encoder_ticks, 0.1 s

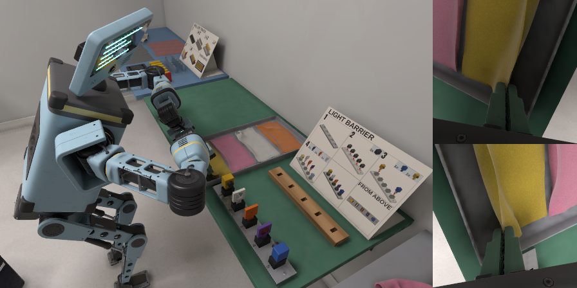R joints 129 60 -108 135 -119 75 -11, 455 -245 46, 40 -1 -92, 92 1 40, 2. L joints 118 8 -95 110 -118 92 14, 454 -38 48, 41 1 -91, -91 -2 -41, 2. Torso joints 348. Base. Camera 122 -986 830, 35 70 -62, 89 -45 0
3515,2733,821,3584,697,2896,1927,2,3392,2133,972,3300,707,3099,2212,2,348,0,0,2048

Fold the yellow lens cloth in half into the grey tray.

3509,2736,819,3586,711,2898,1924,0,3384,2132,971,3304,713,3099,2218,1,348,0,0,2048
